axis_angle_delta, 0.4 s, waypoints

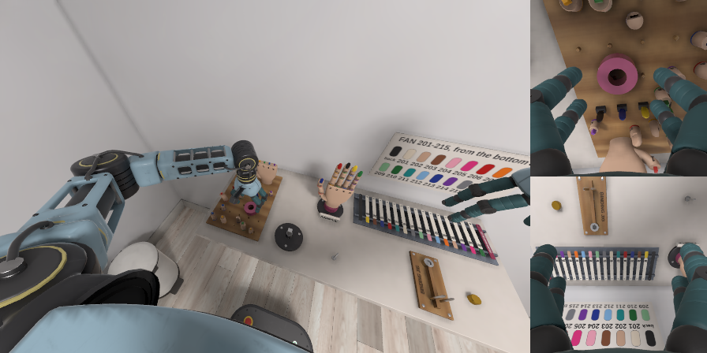R 419 -329 316, 0 0 -100, 0 100 0, 112, tips 19 -66 131, 19 66 131, -19 66 131, -19 -66 131. L 450 198 71, 0 1 -100, 13 99 0, 66, tips 19 40 131, 19 -42 131, -19 -42 131, -19 42 131. Base. Camera 128 25 616, 63 22 -75, 33 -94 0

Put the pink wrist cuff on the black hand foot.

right position: 0.0 0.0 0.0
left position: 0.1 -0.1 -0.7; rotation: -0.22 -0.70 -0.67 0.5; gripper: 4.2; thumb: 0.0 -0.9 -0.1; index: 0.0 1.2 -0.1; middle: 0.0 1.2 -0.1; ring: 0.0 -1.2 -0.1
base: 0.0 0.0 0.0
